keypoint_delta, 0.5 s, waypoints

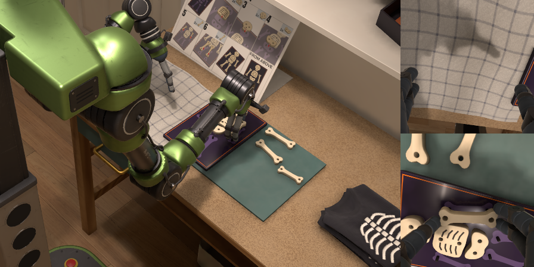R 215 1394 1320, 0 100 0, -39 0 -92, 71, tips 0 -44 145, 12 43 147, -12 45 146. L -49 1335 1460, 0 100 0, 78 0 -62, 126, tips 0 75 145, 12 -74 147, -12 -74 147. Base. Camera 2248, 5 73 68, 100 -7 0

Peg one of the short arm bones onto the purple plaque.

R502510498494500487506500513t500513499i500490500m500488499 L500501499 B500500500
